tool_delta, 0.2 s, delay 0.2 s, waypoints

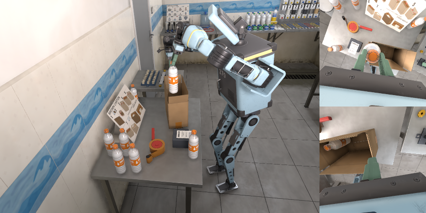R 42 669 1549, 2 98 -17, -12 17 98, 0. L 49 497 1221, -33 94 -4, -8 1 100, 31. Base. Camera 1044, -4 56 83, 100 7 0

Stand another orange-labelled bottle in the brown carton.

R499500500500500500501 L493601496499501501492 B500500500
